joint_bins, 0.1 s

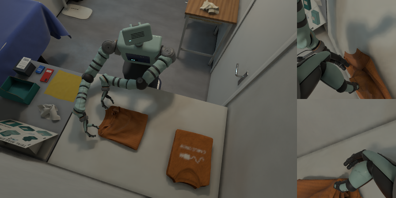R joints 60 40 -19 62 99 -56 64, 735 -194 71, 12 93 -36, 93 -23 -29, 45, tips 13 10 104, 18 68 105, 3 68 105. L joints 105 -6 -82 70 75 -128 77, 510 -155 69, 48 70 -53, -76 63 15, 45, tips 13 -10 104, 18 -68 106, 3 -68 105. Torso joints 152. Base. Camera 969 228 1315, -41 -7 -91, -18 98 1

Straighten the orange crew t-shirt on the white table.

128 131 126 134 121 129 134 144 128 128 128 128 128 128 128 128 128 131 131 128 132 131 132 132 144 128 128 128 128 128 128 128 128 128 128 128 128 128
